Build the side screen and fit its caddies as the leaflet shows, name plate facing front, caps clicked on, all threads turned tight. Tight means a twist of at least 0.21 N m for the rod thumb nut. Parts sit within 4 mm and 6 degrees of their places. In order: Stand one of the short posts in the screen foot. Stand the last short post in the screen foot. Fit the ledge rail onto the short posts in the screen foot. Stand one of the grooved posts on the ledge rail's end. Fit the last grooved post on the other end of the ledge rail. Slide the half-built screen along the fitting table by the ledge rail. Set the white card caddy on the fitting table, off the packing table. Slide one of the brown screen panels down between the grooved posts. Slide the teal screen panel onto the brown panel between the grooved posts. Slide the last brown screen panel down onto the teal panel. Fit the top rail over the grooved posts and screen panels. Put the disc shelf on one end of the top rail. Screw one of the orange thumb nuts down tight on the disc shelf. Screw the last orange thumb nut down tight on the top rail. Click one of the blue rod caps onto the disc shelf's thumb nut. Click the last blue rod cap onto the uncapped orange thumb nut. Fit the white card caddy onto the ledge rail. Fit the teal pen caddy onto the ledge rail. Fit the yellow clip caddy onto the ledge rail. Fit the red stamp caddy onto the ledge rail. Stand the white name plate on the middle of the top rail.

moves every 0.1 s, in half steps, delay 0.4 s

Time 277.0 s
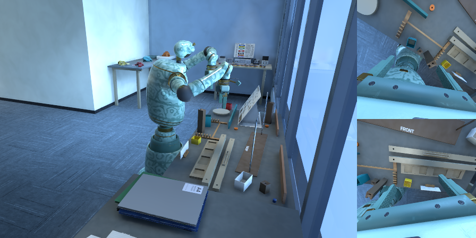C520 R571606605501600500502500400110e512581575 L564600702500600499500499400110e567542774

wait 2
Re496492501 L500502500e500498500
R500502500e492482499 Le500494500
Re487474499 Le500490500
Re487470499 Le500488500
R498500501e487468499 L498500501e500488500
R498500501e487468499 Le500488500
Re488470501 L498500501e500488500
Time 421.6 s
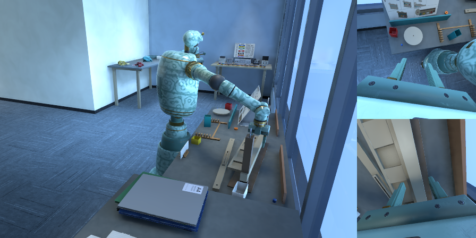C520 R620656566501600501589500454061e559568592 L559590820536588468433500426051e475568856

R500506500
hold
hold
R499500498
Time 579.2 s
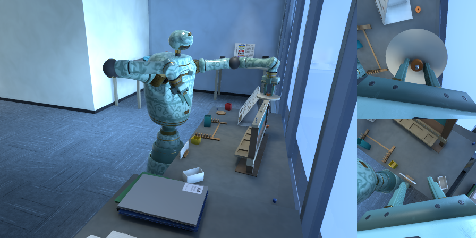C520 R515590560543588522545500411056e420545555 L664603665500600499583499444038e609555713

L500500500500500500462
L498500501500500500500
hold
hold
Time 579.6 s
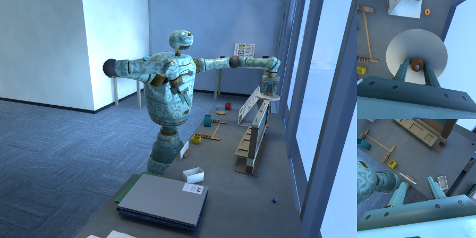C520 R515590560543588522545500411056e420545555 L664603665500600498592499461038e609554713

hold
hold
L498500501500546500500
L498500501500592500500
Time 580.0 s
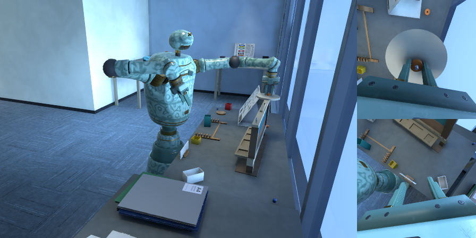C520 R515590560543588522545500411056e420545555 L664603665500600498592499461028e609554713

L498500501500612500500
L498500501500614500500
L498500501500614500500
L497500500500614500500
L497500500500612500500
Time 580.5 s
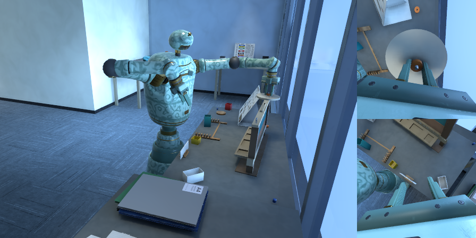C520 R515590560543588522545500411056e420545555 L664603665501600498568498427028e609555713

L497500500500612500500
L497500500500614500500
L497498500500614500500
L497498500500612500500
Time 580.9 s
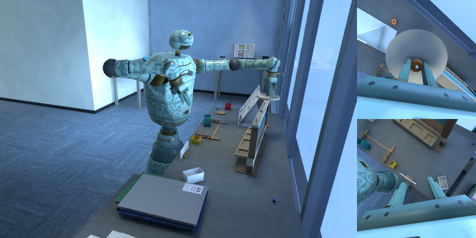C520 R515590560543588522545500411056e420545555 L664603665501600498491498400028e610559713

L497498500500612500500
L497498500500614500500
L497498500500614500500
L497498500500612500500
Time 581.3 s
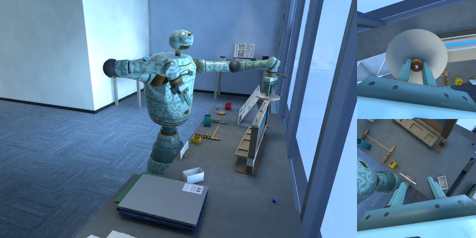C520 R515590560543588522545500411056e420545555 L664603665500600498415499447028e610563712

L497498500500612500500
L497498500500614500500
L497498500500614500500
L497498500500614500500
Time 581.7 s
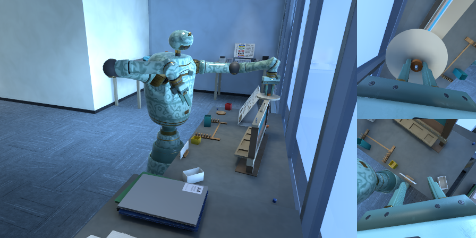C520 R515590560543588522545500411056e420545555 L664603665500600498401501517028e610565711

L497498500500612500500
L497498500500612500500
L497498500500614500500
L497498500500614500500
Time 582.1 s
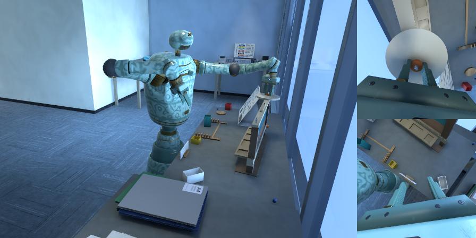C520 R515590560543588522545500411056e420545555 L664604665500600498455502589028e609569709

L497498500500612500500
L497498500500612500500
L497498500500614500500
L497498500500614500500
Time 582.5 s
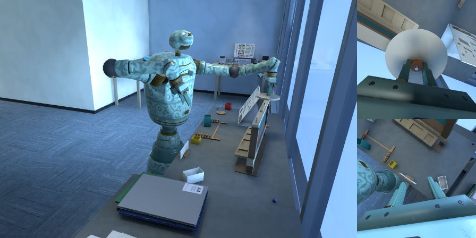C520 R515590560543588522545500411056e420545555 L664604665500600498535501593028e609572708

L497498500500606500500
L497498500500566500500
L497498500500526500500
hold
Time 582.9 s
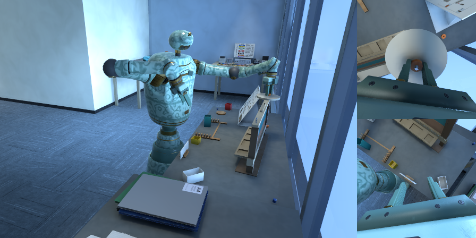C520 R515590560543588522545500411056e420545555 L664604665501600498593500537028e608574706

hold
L497498500500498500510
hold
L498498501500492500500
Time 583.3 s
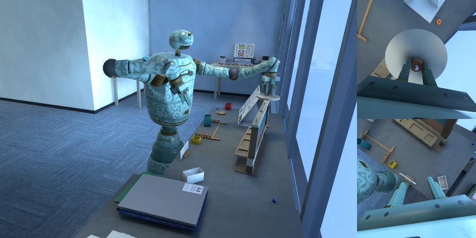C520 R515590560543588522545500411056e420545555 L664604665501600498600499508028e608575705

L500498500500454500500
L500498500500412500500
L498498501500392500500
L498498501500388500500
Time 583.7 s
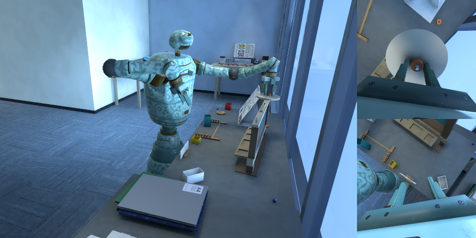C520 R515590560543588522545500411056e420545555 L664604665501600498600499509038e608575705

L500498500500388500500
L500500500500388500500
L498500501499388498500
L498498501499388498500
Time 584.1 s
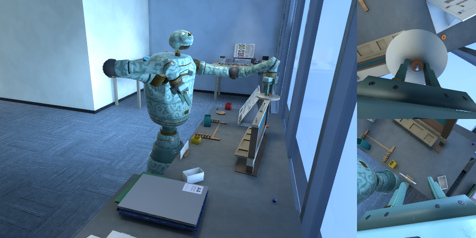C520 R515590560543588522545500411056e420545555 L664603665500600499569501573038e609573707

L498498501500388500500
L500498500500388500500
L500498500500388500500
L500498503500388500500
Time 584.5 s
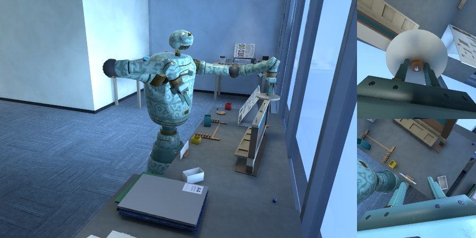C520 R515590560543588522545500411056e420545555 L664604665501600499504501600038e609571708

L498498501498388501500
L498500501498388501500
L500500500500388500500
L500498500500388500500
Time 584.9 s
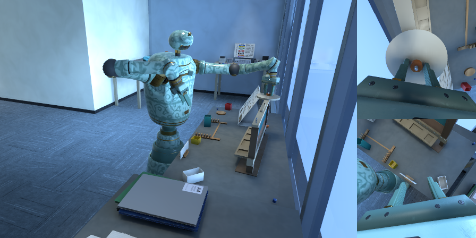C520 R515590560543588522545500411056e420545555 L664603665501600499429501571038e609568710

L498498501500388500500
L498498501500388500500
L498500501500390500500
L500498500500390500500
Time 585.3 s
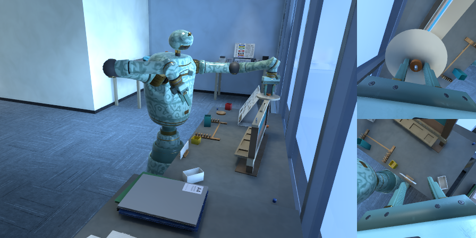C520 R515590560543588522545500411056e420545555 L664604665500600498400500496038e610565711

L500498500500388500500e498478504
L498498501500388500500
L500498503500388500500
L498498501500388500500
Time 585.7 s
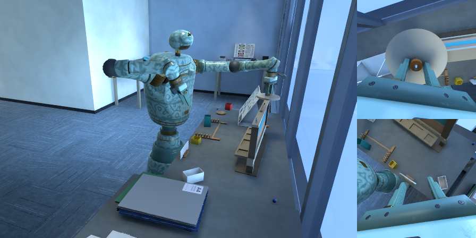C520 R515590560543588522545500411056e420545555 L664604665500600499443499418038e610562712

L500498500499388498500
L500500500499388498500
L498500501498388501500
L498498501498396501500
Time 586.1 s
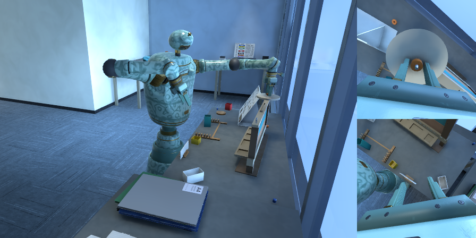C520 R515590560543588522545500411056e420545555 L664603665500600499511499401038e610559713

L500498500500434500500
L500500500
L500500500500496500500
hold
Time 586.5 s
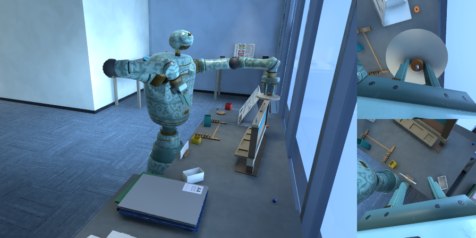C520 R515590560543588522545500411056e420545555 L664604665500600498585499448038e609555713

hold
L498500501500502500462
hold
hold
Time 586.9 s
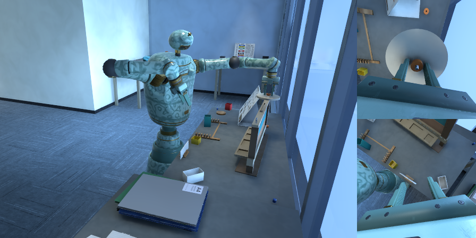C520 R515590560543588522545500411056e420545555 L664604665500600498591499458038e609555713

hold
hold
hold
L498498501500544500500
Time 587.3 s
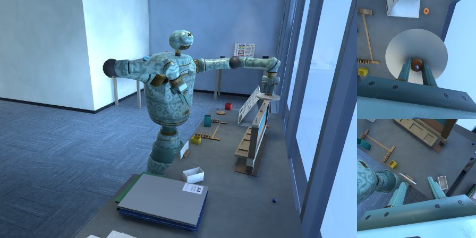C520 R515590560543588522545500411056e420545555 L664604665500600498590499457028e609555713

L498498501500590500500
L498498501500610500500
L498498501500610500500
L498498501500610500500
L498498501500612500500
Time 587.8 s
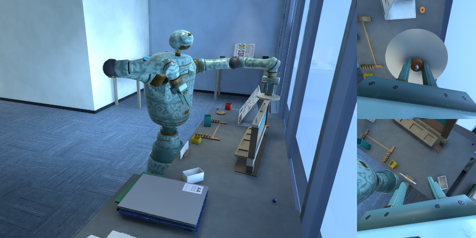C520 R515590560543588522545500411056e420545555 L664604665500600498572499431028e609556713

L498498501500612500500e500508500
L498498501500610500500
L498498501500610500500
L499498498500612500500
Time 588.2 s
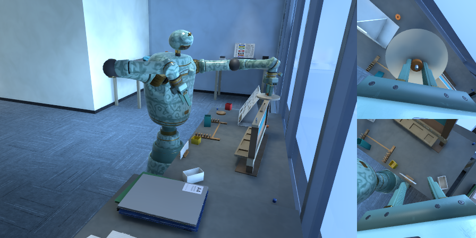C520 R515590560543588522545500411056e420545555 L664604665500600498500498400028e610560713

L499498498500612500500
L499498498500610500500
L497498500500610500500
L497498500500612500500
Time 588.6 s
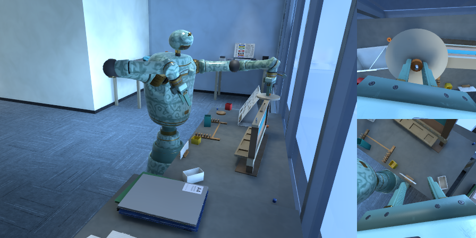C520 R515590560543588522545500411056e420545555 L664604665500600498434499425028e610561713

L497498500500612500500
L496498498500610500500
L496498498500610500500
L496498498500612500500
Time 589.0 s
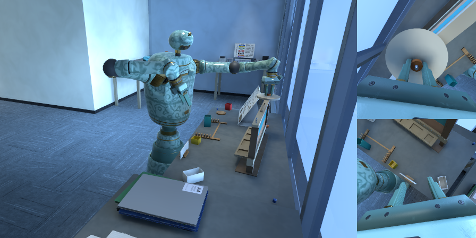C520 R515590560543588522545500411056e420545555 L664604665501600498400500496028e610564712

L496498498500612500500
L496498498500612500500
L496498498500612500500
L494498499500610500500
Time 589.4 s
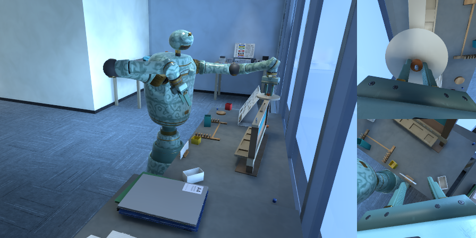C520 R515590560543588522545500411056e420545555 L664604665501600498428502570028e610567711

L494498499500610500500
L494498499500612500500
L496498501500612500500
L496498501500612500500
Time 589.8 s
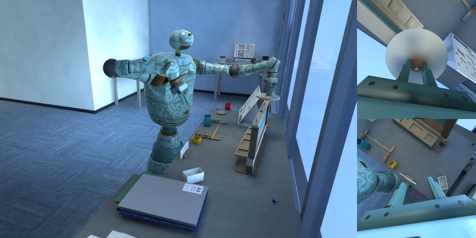C520 R515590560543588522545500411056e420545555 L664604665501600498502502600028e609570709

L496498501502610499500
L496498501502604499500
L496498501500566500500
L496498501500524500500
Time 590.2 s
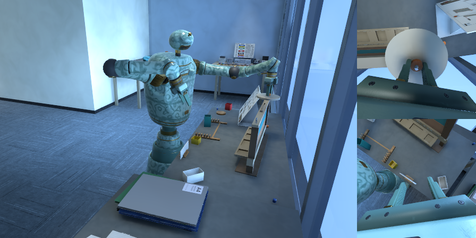C520 R515590560543588522545500411056e420545555 L664604665500600498574501567028e609573707

hold
hold
L496498501500500500510
hold
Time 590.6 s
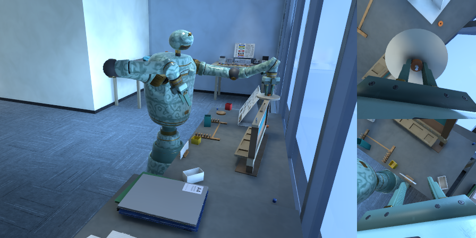C520 R515590560543588522545500411056e420545555 L664604665500600498599500514028e608575705

L498498501
hold
L500498500500476500500
L498498501500432500500
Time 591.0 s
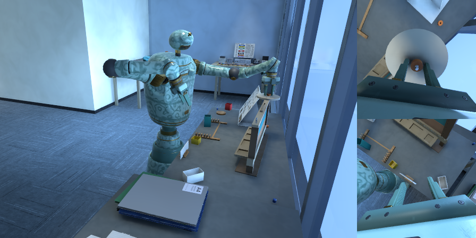C520 R515590560543588522545500411056e420545555 L664604665500600498599500514038e608575705

L498498501502402499500
L500500500500392500500
L500498500500390500500
L498498501500390500500
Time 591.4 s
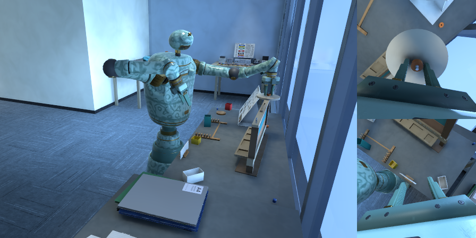C520 R515590560543588522545500411056e420545555 L664604665500600498596500526038e608575705

L498498501500390500500
L500498500500390500500
L500500500500390500500
L500500500500390500500
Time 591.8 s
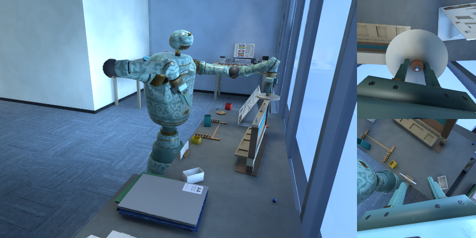C520 R515590560543588522545500411056e420545555 L664604665500600499540501592038e609571708

L498498501500390500500
L500498503500390500500
L498498501500392500500
L498500501500392500500
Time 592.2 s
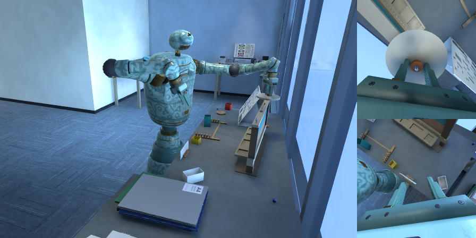C520 R515590560543588522545500411056e420545555 L664604665500600498461502592038e609569709

L500498500500390500500
L500498500500390500500
L498498501500390500500
L498498501500390500500
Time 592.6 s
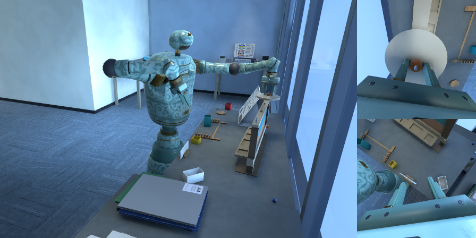C520 R515590560543588522545500411056e420545555 L664604665500600498411501546038e610567711

L498500501500392500500
L500500500500392500500
L500498500500390500500
L500498500500390500500
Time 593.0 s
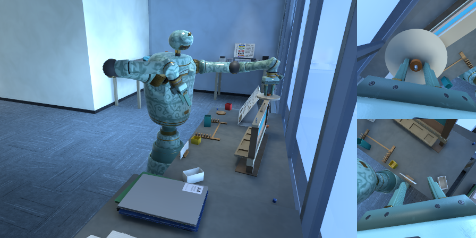C520 R515590560543588522545500411056e420545555 L664604665500600499406500467038e610564712

L498498501499390498500
L500498503499390498500e498480511
L500498503498390501500
L500498500498392501500
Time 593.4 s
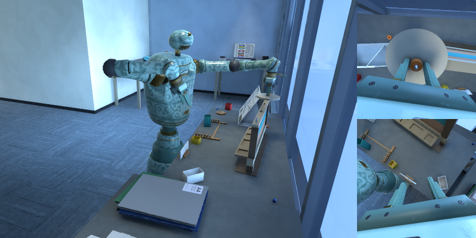C520 R515590560543588522545500411056e420545555 L664604665500600499458499409038e610561712

L499500498500416500500
L498500501500458500500
L498500501500488500500
hold
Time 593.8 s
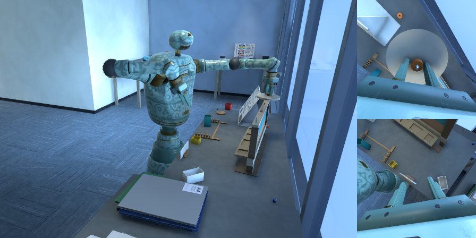C520 R515590560543588522545500411056e420545555 L664604665500600498546498411038e609557713

hold
L500500500500502500462
hold
L498498501500500500500
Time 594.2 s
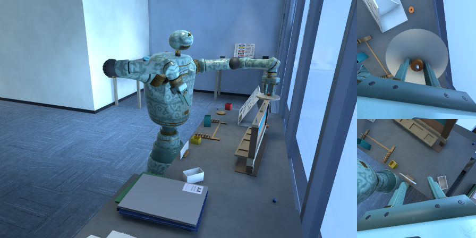C520 R515590560543588522545500411056e420545555 L664604665500600498562498422038e609556713

hold
hold
hold
hold
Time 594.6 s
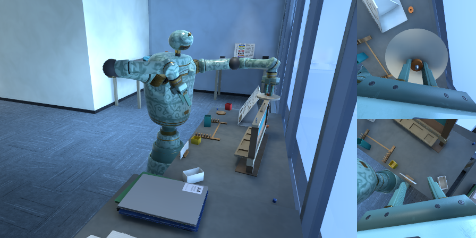C520 R515590560543588522545500411056e420545555 L664604665500600498561498421028e609557713

L498498501500544500500
L498498501500590500500
L498498501500608500500
L498498501500608500500
L500498500500610500500
L500498500500610500500
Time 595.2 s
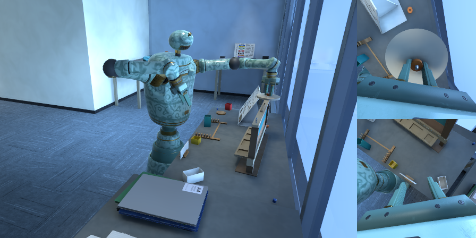C520 R515590560543588522545500411056e420545555 L664604665500600498543498410028e610558713

L500498500500608500500
L500498500500608500500
L499498498500610500500
L499498498500610500500
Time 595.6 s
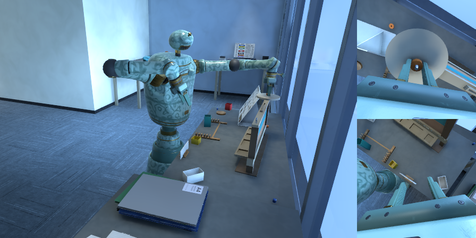C520 R515590560543588522545500411056e420545555 L664604665500600498475498403028e610560713

L499498498500610500500
L499498498500610500500
L498498497500610500500e499506496
L496498498500610500500
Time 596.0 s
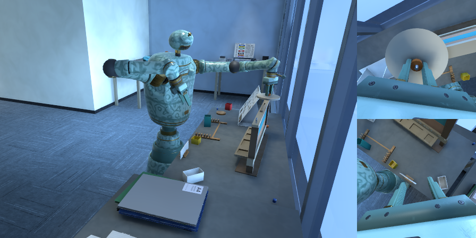C520 R515590560543588522545500411056e420545555 L664604665500600498409500459028e610564712

L496498498500608500500
L496498498500608500500
L496498498500610500500
L496498498500612500500
